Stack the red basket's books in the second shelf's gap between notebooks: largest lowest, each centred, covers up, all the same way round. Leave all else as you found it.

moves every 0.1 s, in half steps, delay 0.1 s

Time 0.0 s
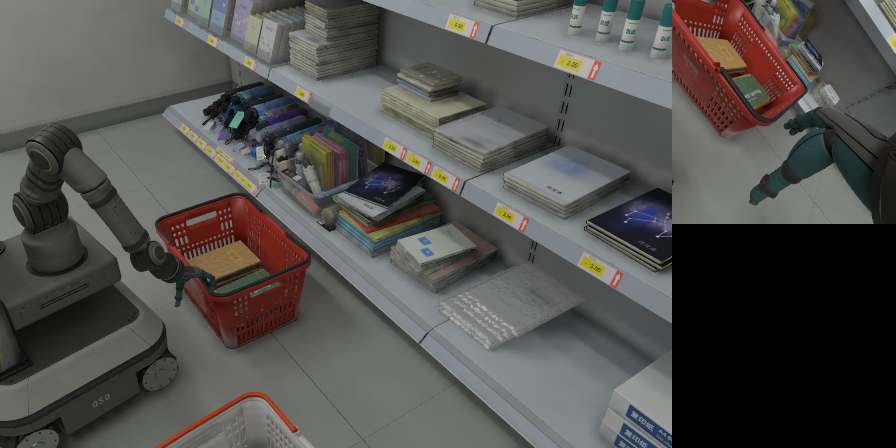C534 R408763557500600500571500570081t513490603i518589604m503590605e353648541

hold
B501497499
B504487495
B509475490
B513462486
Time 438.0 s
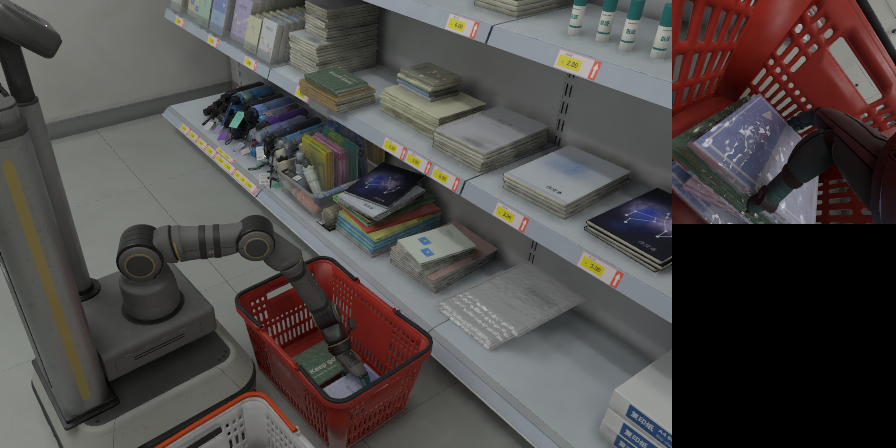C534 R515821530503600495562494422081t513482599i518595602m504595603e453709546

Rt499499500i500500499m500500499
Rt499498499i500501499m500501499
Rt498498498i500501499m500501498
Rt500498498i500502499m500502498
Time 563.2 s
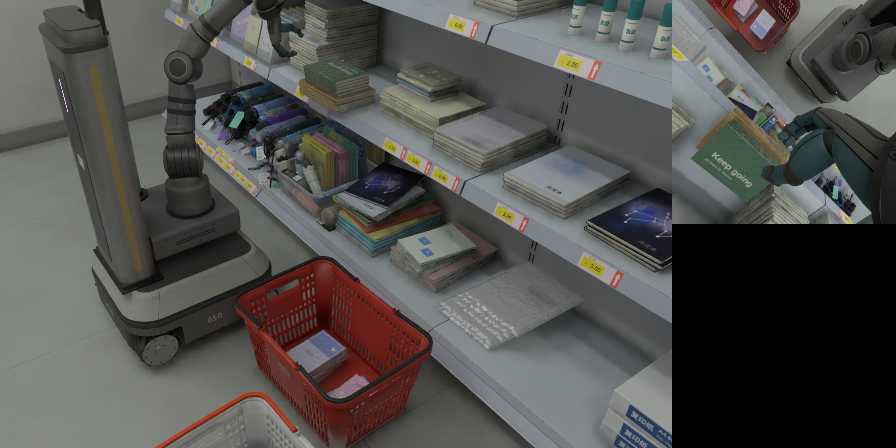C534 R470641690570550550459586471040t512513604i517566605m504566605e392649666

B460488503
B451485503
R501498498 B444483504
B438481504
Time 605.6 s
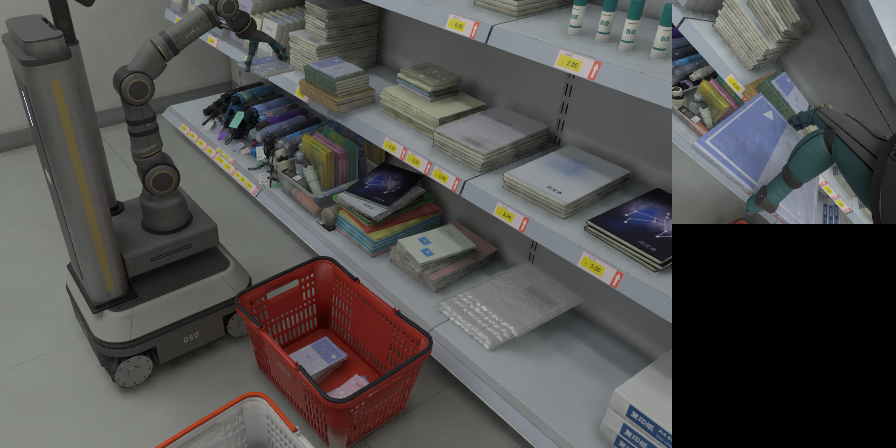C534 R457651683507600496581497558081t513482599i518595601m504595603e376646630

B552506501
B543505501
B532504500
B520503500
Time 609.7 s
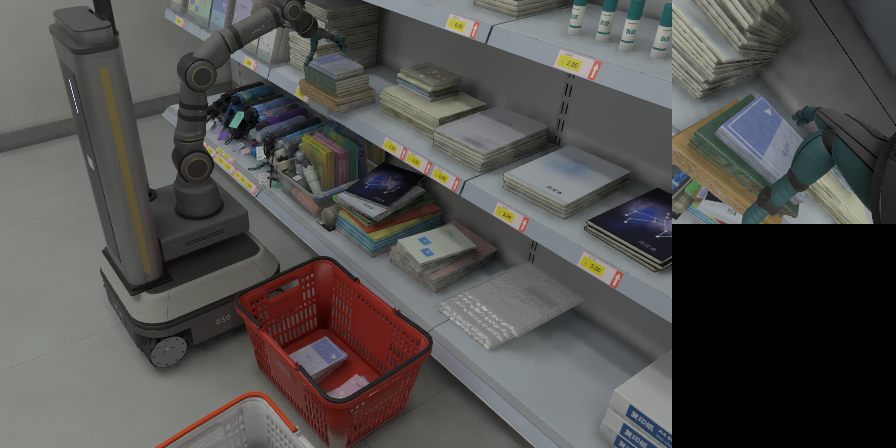C534 R488656707510599506581488558081t513472593i517606593m504606594e402646649

R415468439492500509500
R429474451493500508500
R454484468496500507500
hold
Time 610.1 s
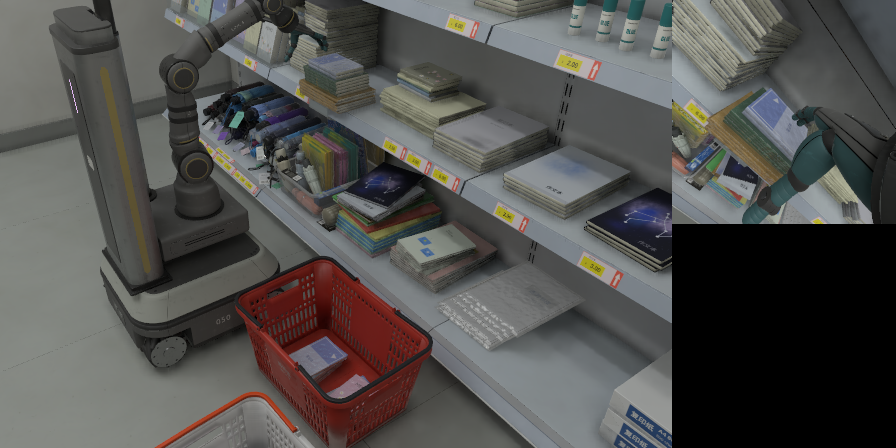C534 R474651697505600502581495558081t513472593i517606593m504606594e393646645

hold
hold
hold
hold
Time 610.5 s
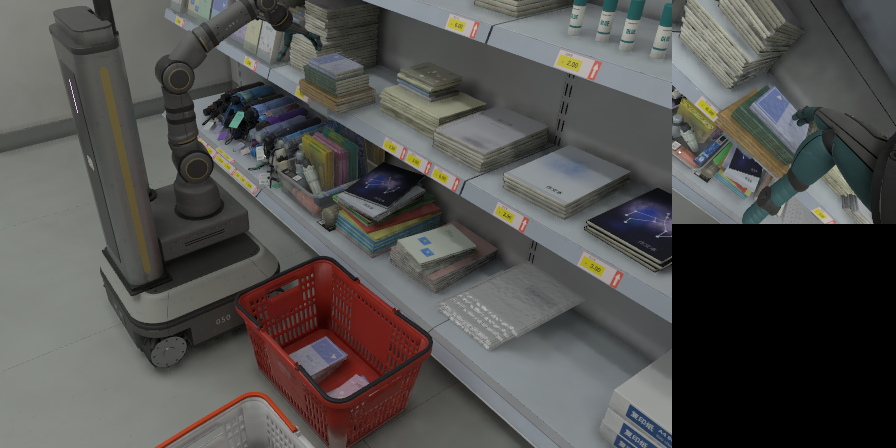C534 R472651696504600501581496558081t513472593i517606593m504606594e393646645

B497499500
B489498501
B478496502
B466494503
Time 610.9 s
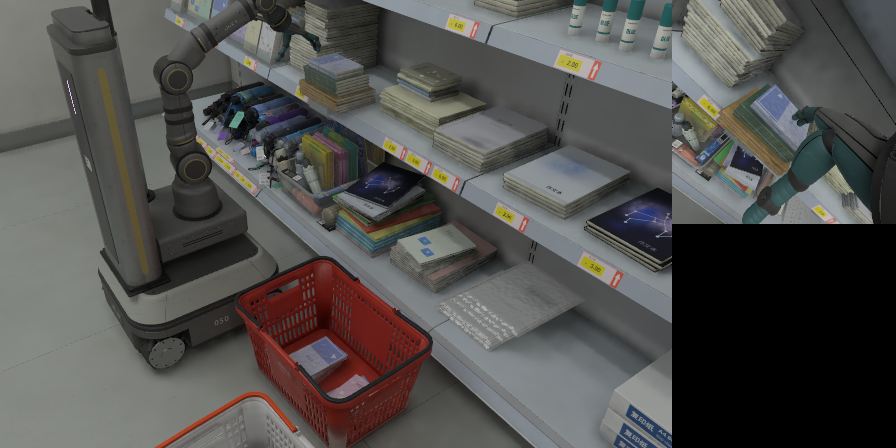C534 R469651693504600501581496558081t513472593i517606593m504606594e390646641

B456492504
B447490504
B440488505
B436488506
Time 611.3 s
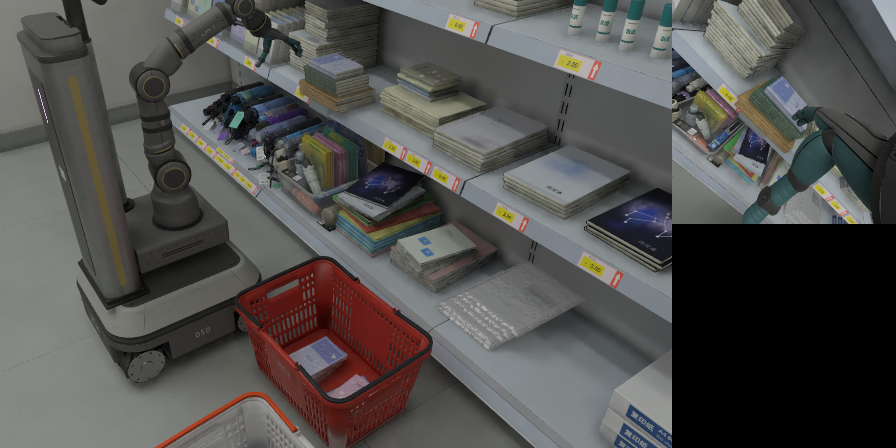C534 R451651676504600501580496559081t513472593i517606593m504606594e375646626

B434488506
B434488505
B436487505
B441488505
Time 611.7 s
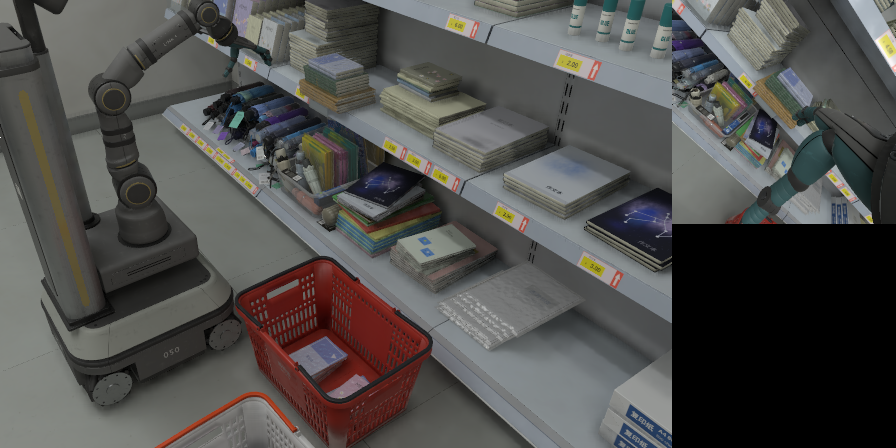C534 R431651657504600502579496561081t513472593i517606593m504606594e356646605

B449490505
B457492504
B467494503
B479496502
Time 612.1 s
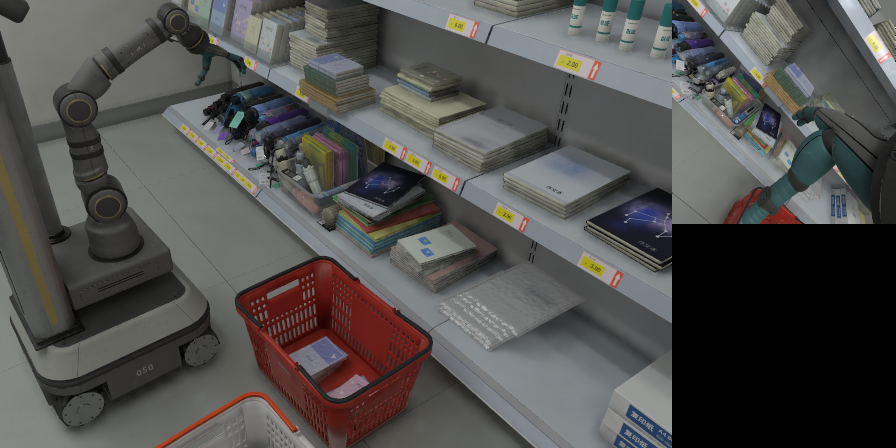C534 R420651645504600502579496561081t513472593i517606593m504606594e343646591

B491498501
hold
hold
hold
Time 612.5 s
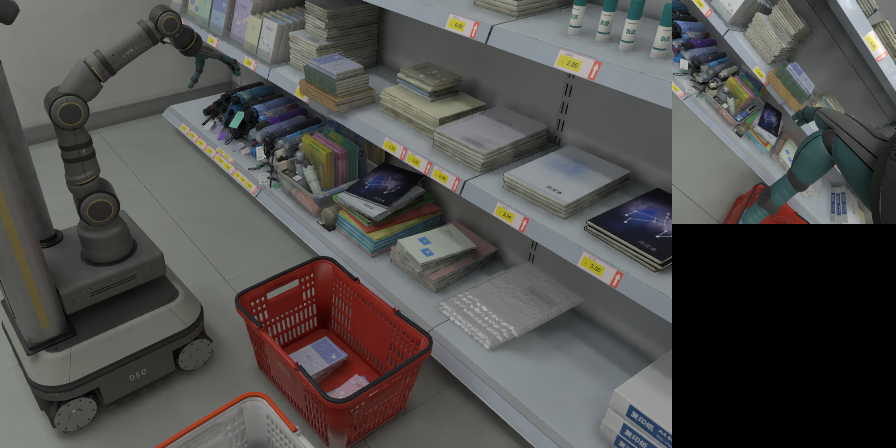C534 R419651644504600502579496561081t513472593i517606593m504606594e342646589

hold
B500498500
B500490500
B500478500
B500465500
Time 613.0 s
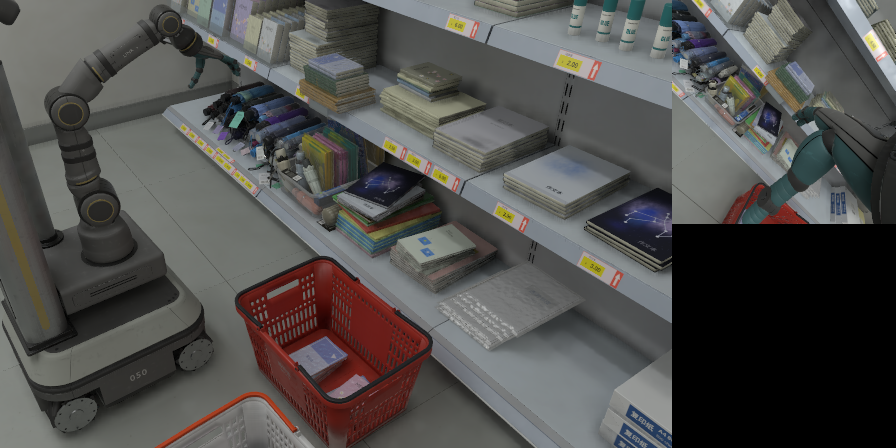C534 R420651642504600501579496561081t513472593i517606593m504606594e344646586

B500454500
B500446500
B500439501
B500435501
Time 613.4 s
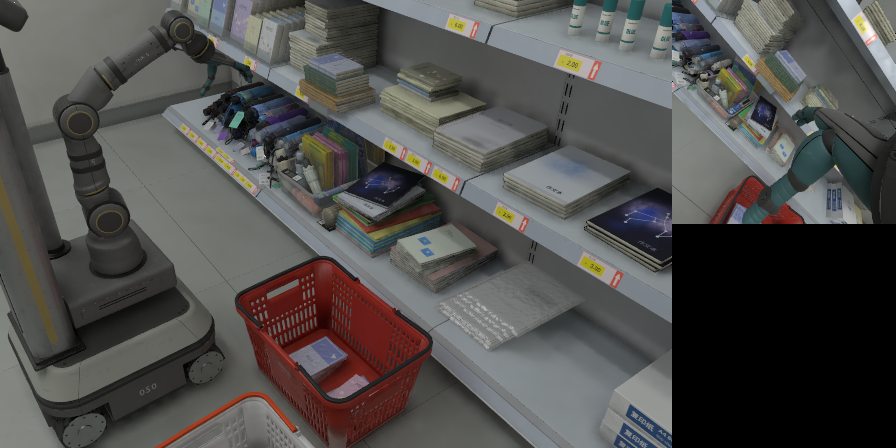C534 R433651626504600501579496561081t513472593i517606593m504606594e358646569

B499433500
B499435500
B500438501
B500444501
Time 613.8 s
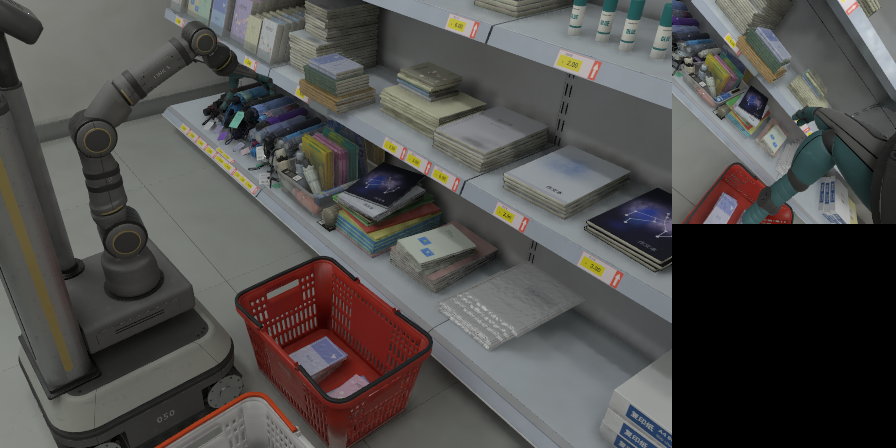C534 R450651604504600502579496562081t513472593i517606593m504606594e375646547

B500452500
B500462500
B500474500
B500487500
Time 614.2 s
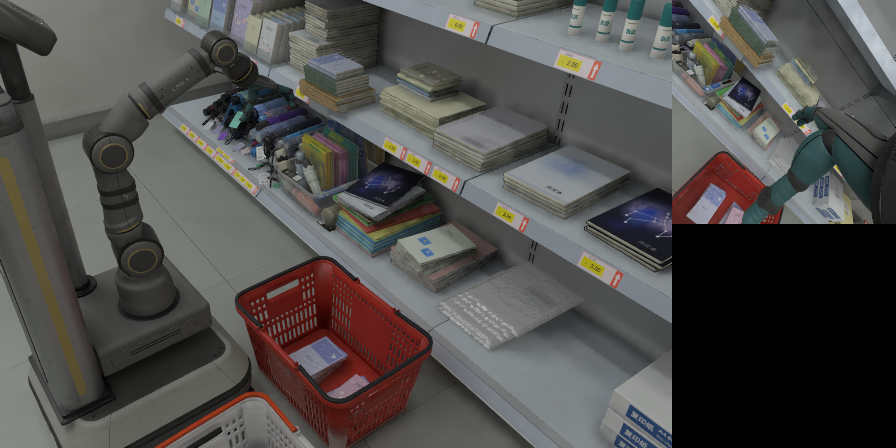C534 R462651590504600502579496562081t513472593i517606593m504606594e385646534

hold
hold
hold
hold
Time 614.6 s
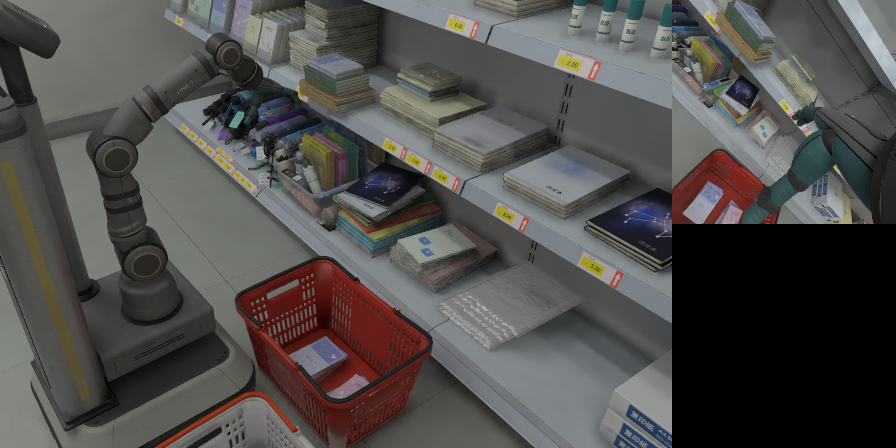C534 R462651588504600502579496562081t513472593i517606593m504606594e386646533

R508528491500512500500t500499498i500501499m500501499
R514558483499524502500
R521592471499538502500
R526614464499546502500
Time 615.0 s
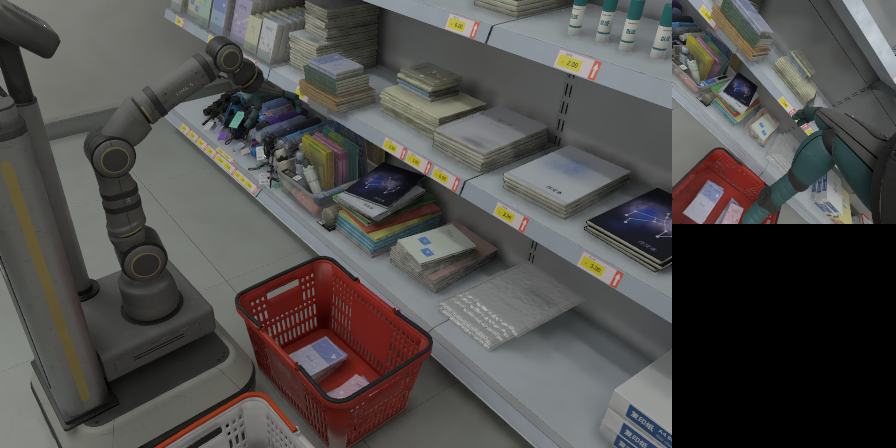C534 R464656587504600501583496556081t513471591i518607592m504607593e383646532

R531632460497556501500
R534648455496562502500
R536658452496566502500
R536662449496566502500
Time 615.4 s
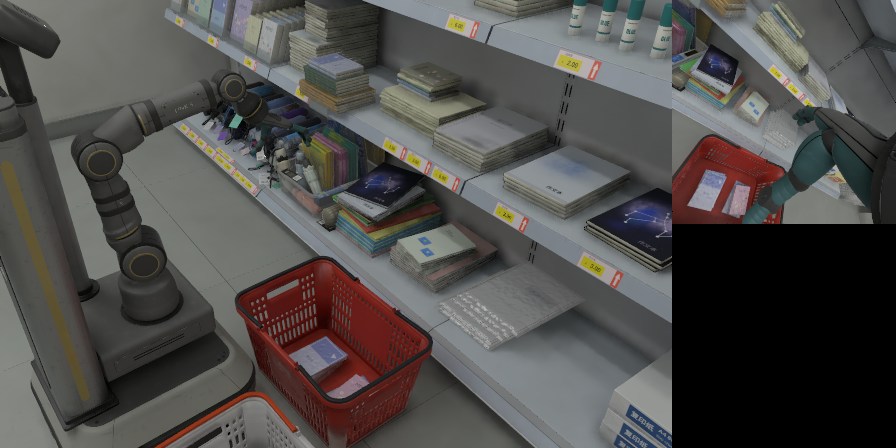C534 R469677581502600499596498528081t513471591i518607592m504607593e377647531

R537664447497568501500
R537664450497568501500
R537664450499568502500
R537664450498568503500
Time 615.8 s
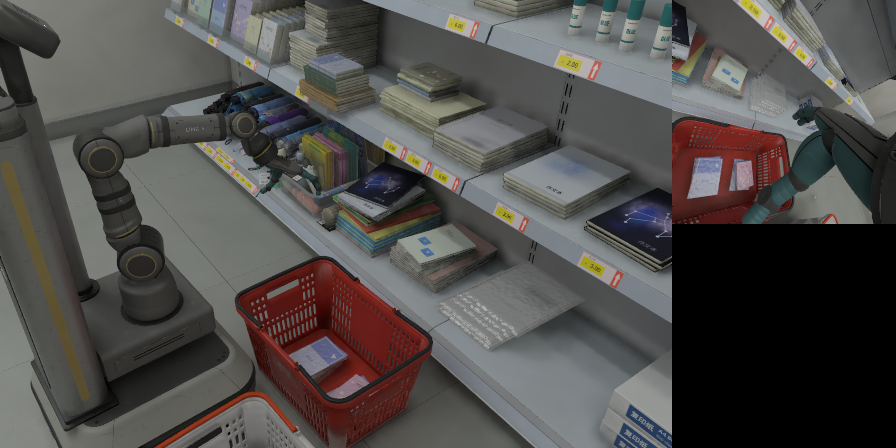C534 R475706572500600496599499487081t513471591i518607592m504607593e382646535

R536664449498570503500
R537664450497570501500
R536666452497568501500
R535668458498562499500
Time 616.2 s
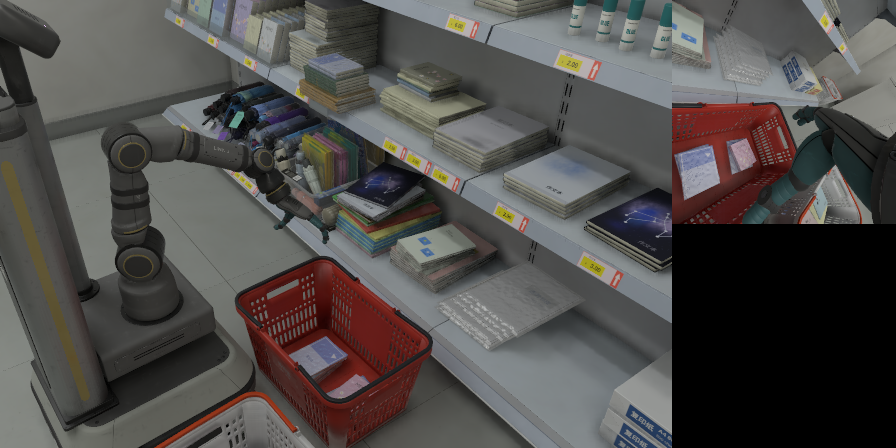C534 R481732564497600496587501451081t513471591i518607592m504607593e400647539

R531670468498556499500
R527672477498550499500
R522674488498540499500
R514674500498532499500
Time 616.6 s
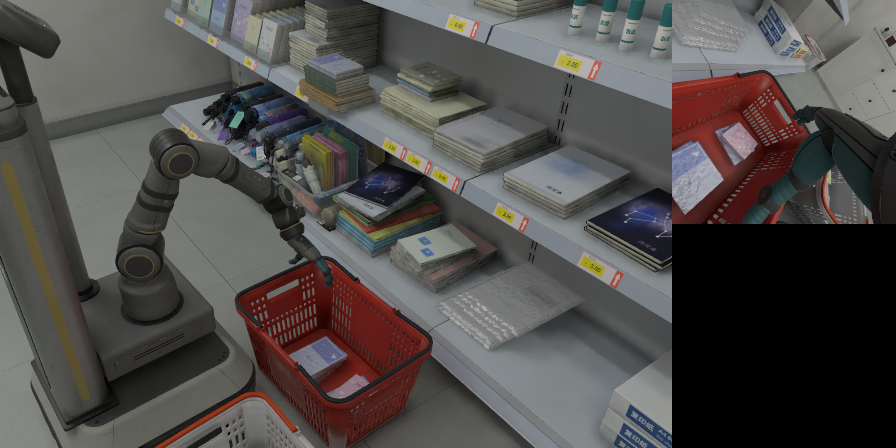C534 R486759559495600496570501428081t513471591i518607592m504607593e423657545

R508674513498522499500e608608554
R504674524498514499500e594618557
R501674532e579628559
R499670535e562632559
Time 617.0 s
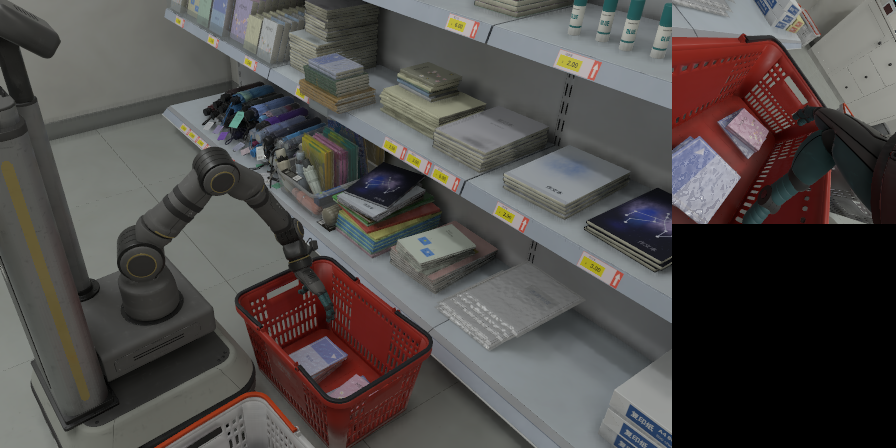C534 R487787562495600495562500422081t513471591i518607592m504607593e439674554

R498658537e546630554
R497642534499500497500e532622547
R496620528
R497596522
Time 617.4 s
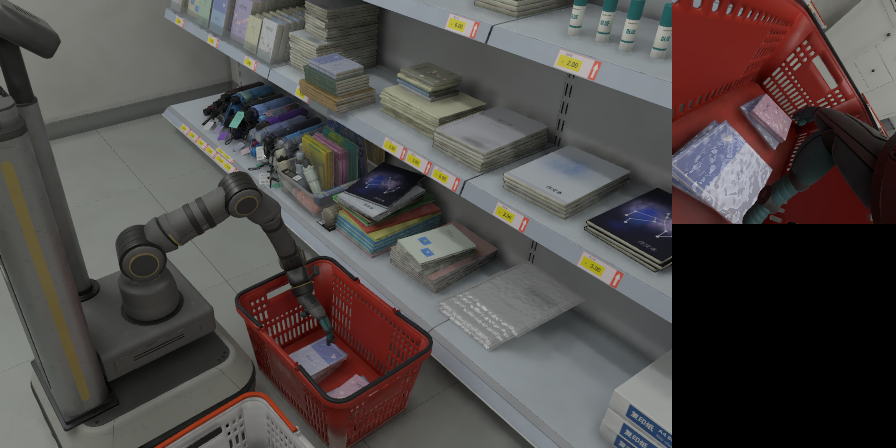C534 R487808567495600495562499422081t513471591i518607592m504607593e446694562

R498562513
hold
hold
hold
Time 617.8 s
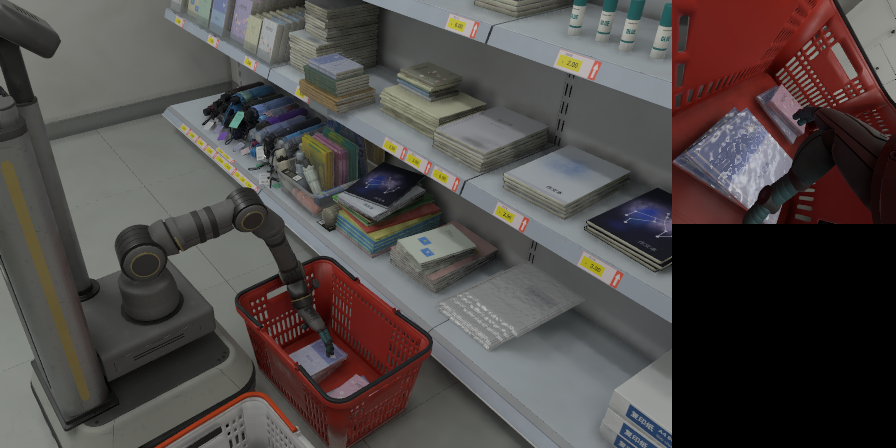C534 R486818569496600495562498422081t513471591i518607592m504607593e446702564

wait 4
R499498502
hold
hold
R498518499500502500500t500502502
